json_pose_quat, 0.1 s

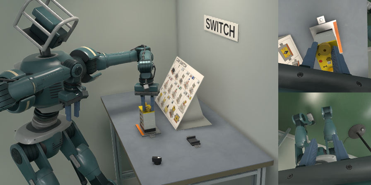R 276 -120 1023, -17 -1 -99, 0 -100 1, 33. L 389 256 933, 1 0 -100, -94 -34 -1, 31. Base. Camera 1269 -998 1586, -56 75 -35, 82 57 -7
{"right": {"position": [0.276, -0.120, 1.023], "rotation": [0.003, 0.996, 0.000, -0.085], "gripper": 0.033}, "left": {"position": [0.389, 0.256, 0.933], "rotation": [0.002, -0.820, 0.573, -0.003], "gripper": 0.031}, "base": [0.000, 0.000, 0.000]}

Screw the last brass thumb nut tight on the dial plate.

{"left": {"gripper": 0.025}}
